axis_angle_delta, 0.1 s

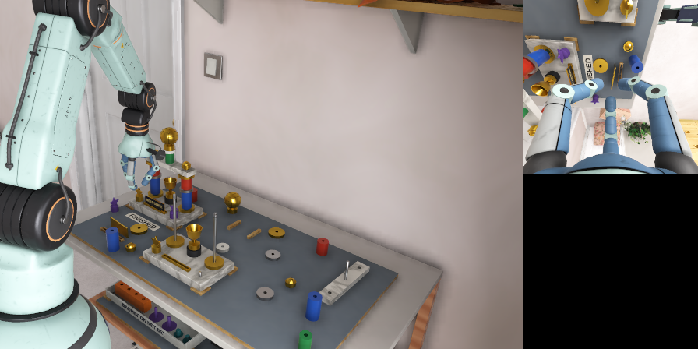R 363 206 204, 0 9 -100, -89 46 4, 25, tips 0 -21 147, 18 10 146, -18 10 146. Base. Camera -351 -727 754, 74 53 -41, 60 -80 6

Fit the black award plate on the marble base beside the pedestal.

position: -0.7 4.4 -2.5; rotation: -0.20 -0.06 0.98 8.7; gripper: 2.6; thumb: 0.0 -0.1 -0.1; index: 0.0 0.0 0.0; middle: 0.0 0.0 0.0
base: 0.0 0.0 0.0
